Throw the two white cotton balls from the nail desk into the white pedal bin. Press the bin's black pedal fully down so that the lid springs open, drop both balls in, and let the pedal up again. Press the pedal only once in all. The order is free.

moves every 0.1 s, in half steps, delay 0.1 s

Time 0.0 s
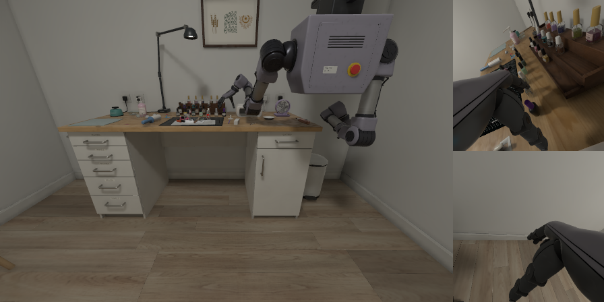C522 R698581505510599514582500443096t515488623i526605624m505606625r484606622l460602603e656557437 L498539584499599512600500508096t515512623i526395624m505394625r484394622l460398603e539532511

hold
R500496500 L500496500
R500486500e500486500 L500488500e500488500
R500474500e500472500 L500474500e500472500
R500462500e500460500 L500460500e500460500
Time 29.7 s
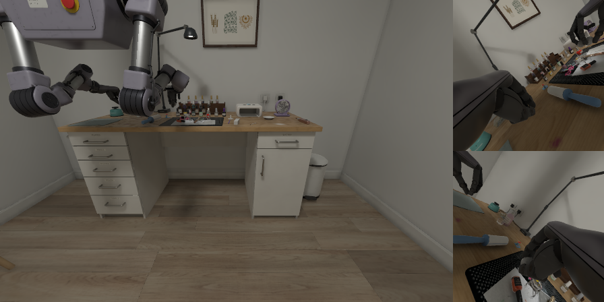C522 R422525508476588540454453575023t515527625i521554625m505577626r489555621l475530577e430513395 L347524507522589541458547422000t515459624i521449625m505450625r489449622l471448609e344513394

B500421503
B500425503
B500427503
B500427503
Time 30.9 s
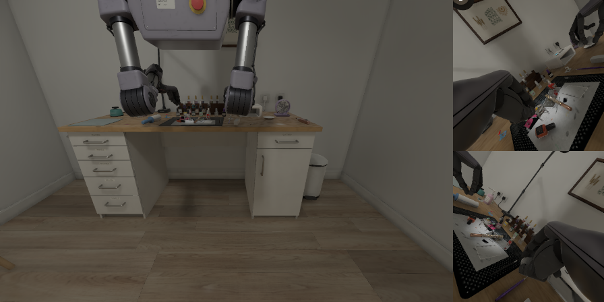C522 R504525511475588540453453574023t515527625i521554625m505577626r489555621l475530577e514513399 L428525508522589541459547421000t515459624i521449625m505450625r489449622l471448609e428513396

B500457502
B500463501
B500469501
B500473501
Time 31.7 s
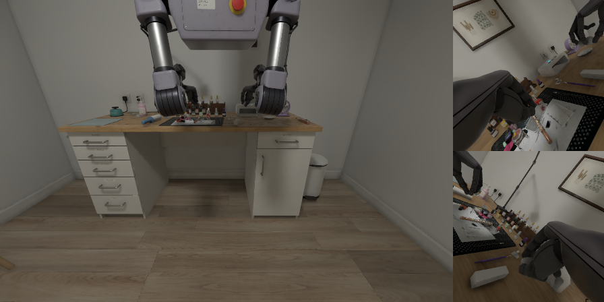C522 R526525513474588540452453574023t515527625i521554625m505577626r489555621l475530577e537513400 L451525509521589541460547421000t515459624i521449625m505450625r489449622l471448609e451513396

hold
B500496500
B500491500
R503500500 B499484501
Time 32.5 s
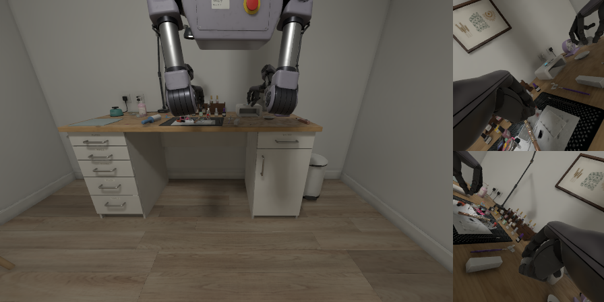C522 R539525513474588539452453574023t515527625i521554625m505577626r489555621l475530577e551513400 L463525509521589541460547421000t515459624i521449625m505450625r489449622l471448609e464513396

B497459502
B497454502
B496450502
B496446502
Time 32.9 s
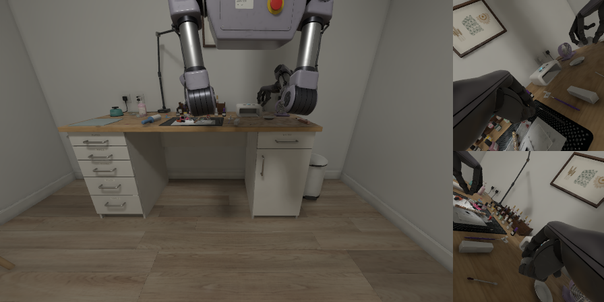C522 R554525513474588539452453574023t515527625i521554625m505577626r489555621l475530577e564513400 L479525508521589541460546421000t515459624i521449625m505451625r489449622l471448609e477513396

B496442502
B496438502
B496436503
B496432503
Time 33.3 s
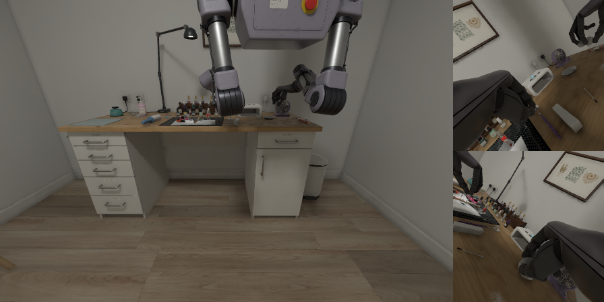C522 R578525513474588539451453573023t515527625i521554625m505577626r489555621l475530577e587513400 L502524508521589542461547421000t515459624i521449625m505450625r489449622l471448609e501513395

B495430503
B495428503
B495427503
B495424503
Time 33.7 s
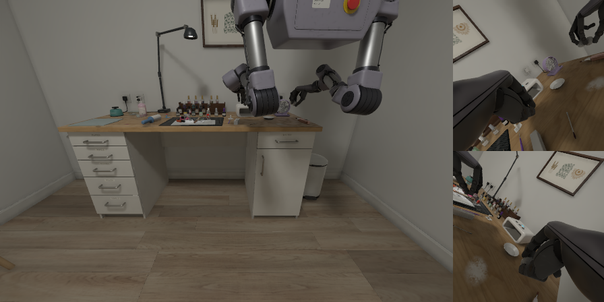C522 R610525513473588539450453573023t515527625i521554625m505577626r489555621l475530577e624513401 L534525507520589542462546420000t515459624i521449625m505451625r489449622l471448609e538513395

B495422503
B495422503
B495423503
B495422503
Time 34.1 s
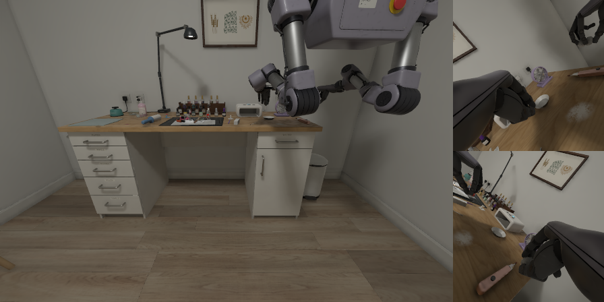C522 R641525514473588539450453573023t515527625i521554625m505577626r489555621l475530577e657513402 L566524507520589542462546420000t515459624i521449625m505451625r489449622l471448609e570513395

B495422503
B494421503
B494422503
B495426503
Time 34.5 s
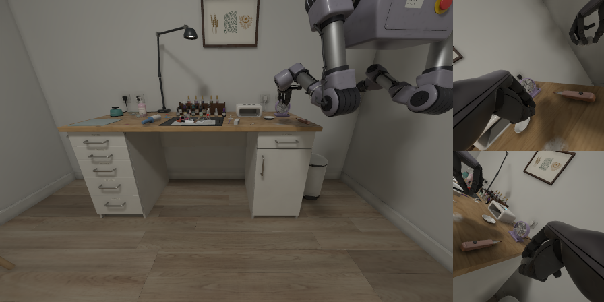C522 R670525514473588539449453572023t515527625i521554625m505577626r489555621l475530577e681513402 L594525507520589542463547420000t515459624i521449625m505450625r489449622l471448609e595513395

B496428503
B496430503
B495431503
B495435503
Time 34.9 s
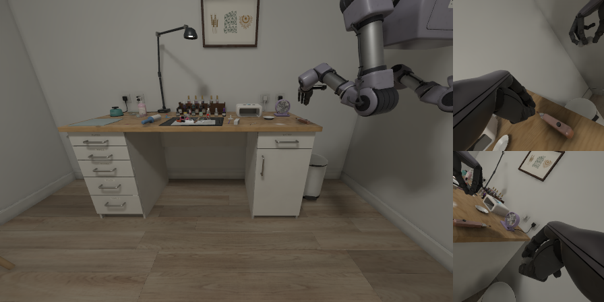C522 R699525515473588538449453572023t515527625i521554625m505577626r489555621l475530577e712513403 L624525508519589542464547419000t515459624i521449625m505450625r489449622l471448609e626513395

B496438502
B496441502
B496445502
B496448502
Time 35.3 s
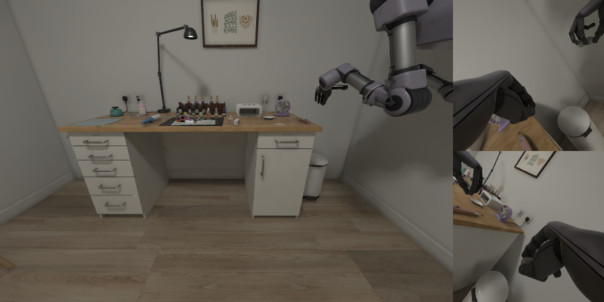C522 R726525516472588538448453571023t515527625i521554625m505577626r489555621l475530577e744513405 L651524508519589543464547419000t515459624i521449625m505450625r489449622l471448609e658513396

B497453502
B497457502
B498462502
B498467501
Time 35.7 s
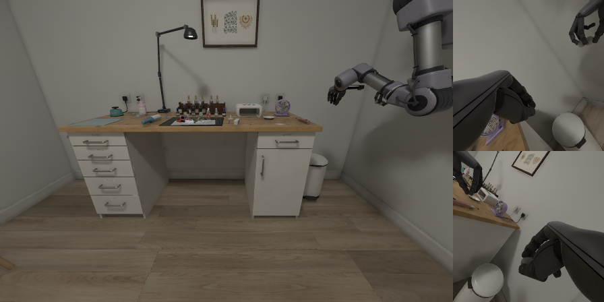C522 R742525517472588538448453571023t515527625i521554625m505577626r489555621l475530577e759513405 L667525509519589543465547419000t515459624i521449625m505450625r489449622l471448609e673513396

B498473501
B498477501
B499482501
B499487500
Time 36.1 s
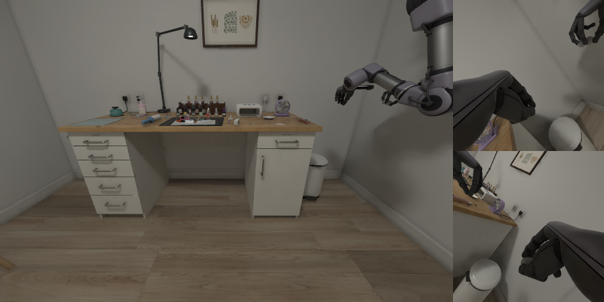C522 R754525518472588538447453571023t515527625i521554625m505577626r489555621l475530577e773513406 L679525509519589543465546419000t515459624i521449625m505450625r489449622l471448609e687513397

B500493500
hold
hold
hold
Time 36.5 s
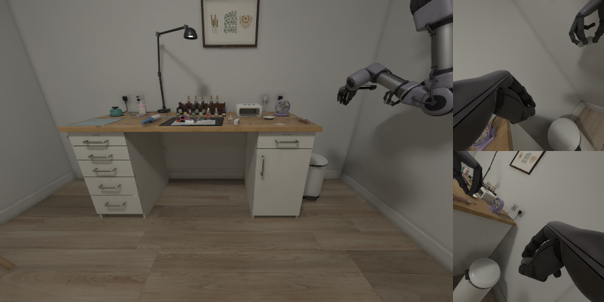C522 R756525518472588538447453571023t515527625i521554625m505577626r489555621l475530577e774513407 L681525509518589543465547419000t515459624i521449625m505450625r489449622l471448609e688513397

hold
hold
hold
R500502500 L500502500
R500508500e500508500 L500508500e500508500
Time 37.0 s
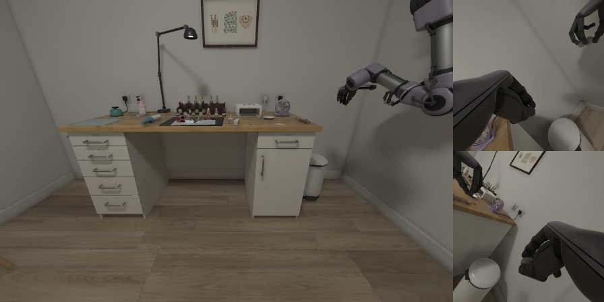C522 R755525518472588538447453571023t515527625i521554625m505577626r489555621l475530577e774513407 L680525509519589543465547419000t515459624i521449625m505450625r489449622l471448609e688513397

R500516500e500516500 L500516500e500516500
R500524500e500526500 L500524500e500526500
R500532500e500534500 L500532500e500534500
R500542500e500542500 L500542500e500542500
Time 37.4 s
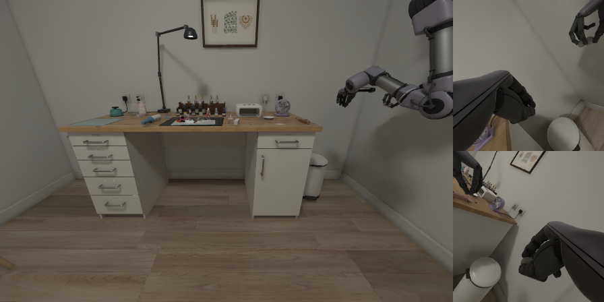C522 R755530518472588538447453571023t515527625i521554625m505577626r489555621l475530577e774518406 L680530509519589543465547419000t515459624i521449625m505450625r489449622l471448609e688518397

R500548500e501544499 L500548500e499544499
R500556500e504542496 L500556500e497542494
R500552500e503542497 L500552500e498542496
R500542500e500542500 L500542500e499542499
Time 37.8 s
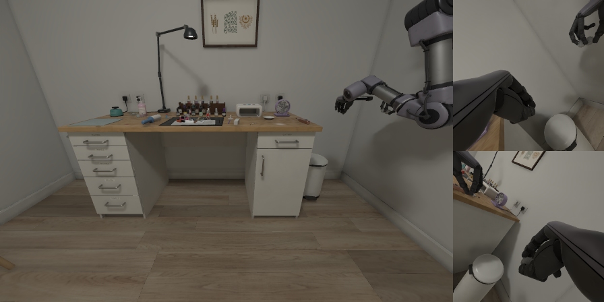C522 R756541518472588538447453571023t515527625i521554625m505577626r489555621l475530577e775526406 L681541509519589543465546419000t515459624i521449625m505450625r489449622l471448609e688527396

R500540500e500542500 L500540500e500542500
R500540500e499544501 L500540500e501544501
R500540500e499544501 L500540500e501544501
R500542500e500544500 L500542500e500544500
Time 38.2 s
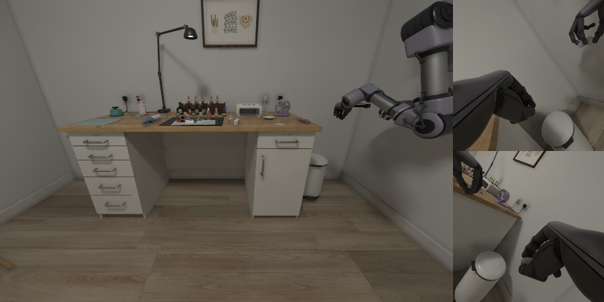C522 R756549518472588538447453571023t515527625i521554625m505577626r489555621l475530577e775535406 L681549509519589543465547419000t515459624i521449625m505450625r489449622l471448609e688535397

R500546500e501544499 L500546500e499544499
R500544500e500544500 L500544500e500544500
R500544500e500544500 L500546500e500544500
R500542500e499544501 L500544500e500544500
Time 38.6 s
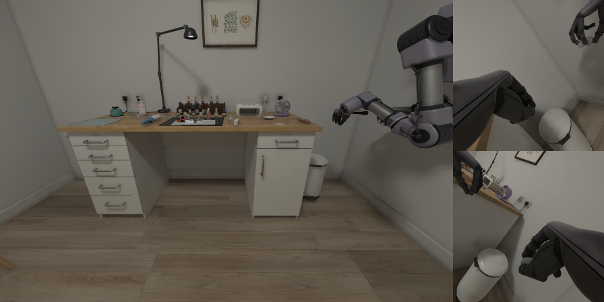C522 R756558518472588538447453571023t515527625i521554625m505577626r489555621l475530577e775545406 L680558509519589543465547419000t515459624i521449625m505450625r489449622l471448609e688545396

R500542500e499544501 L500540500e500544500
R500542500e500542500 L500540500e500542500
R500542500e500542500 L500542500e500542500
R500544500e500542500 L500544500e500542500
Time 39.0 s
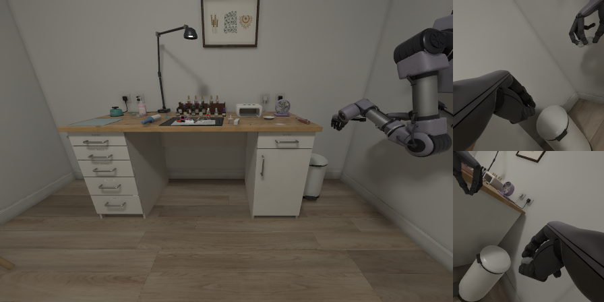C522 R756567518472588538447453571023t515527625i521554625m505577626r489555621l475530577e775553406 L680567509519588543465547419000t515459624i521449625m505450625r489449622l471448609e688554396

R500542500e499542501 L500542500e500544500
R500542500e499544501 L500542500e500544500
R500544500e500544500 L500544500e500544500
R500542500e500542500 L500542500e500542500
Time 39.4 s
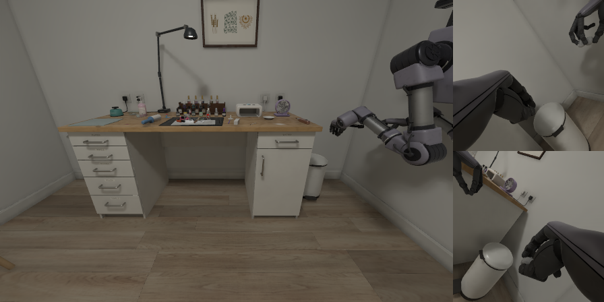C522 R755576518472588538447453571023t515527625i521554625m505577626r489555621l475530577e775562406 L680576509519588543465547419000t515459624i521449625m505450625r489449622l471448609e688563396

R500542500e500542500 L500542500e500542500
R500540500e500542500 L500540500e500542500
R500542500e500542500 L500542500e500542500
R500542500e500544500 L500542500e500544500
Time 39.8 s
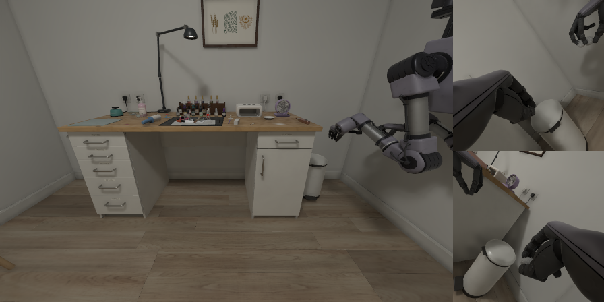C522 R755584518472588538447453571023t515527625i521554625m505577626r489555621l475530577e775569406 L680584509519588543465547419000t515459624i521449625m505450625r489449622l471448609e688569396

R500542500e500544500 L500542500e500544500
R500540500e499544501 L500540500e501544501
R500530500e496544504 L500532500e503544506
R500522500e496534504 L500524500e502534504
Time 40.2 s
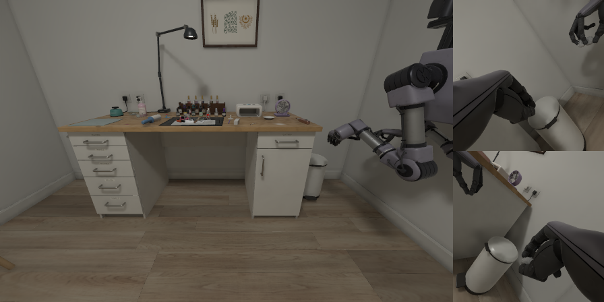C522 R755592518472588538447453571023t515527625i521554625m505577626r489555621l475530577e775578406 L680592509519589543465547419000t515459624i521449625m505451625r489449622l471448609e688578397

R500514500e499518501 L500512500e501518501
R500506500
hold
hold
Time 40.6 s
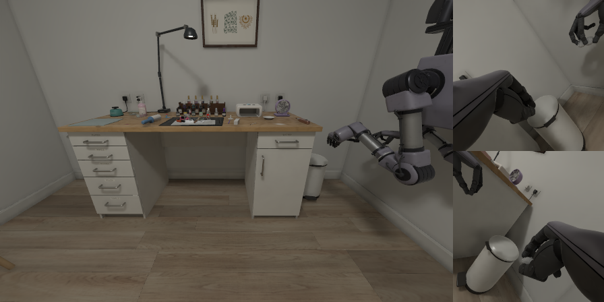C522 R755594518472588538447453571023t515527625i521554625m505577626r489555621l475530577e774582407 L680594509519589543465547419000t515459624i521449625m505450625r489449622l471448609e688583397

hold
R500502500 L500504500
R500508500e500508500 L500508500e500508500
R500516500e500516500 L500516500e500516500
R500524500e500526500 L500524500e500526500
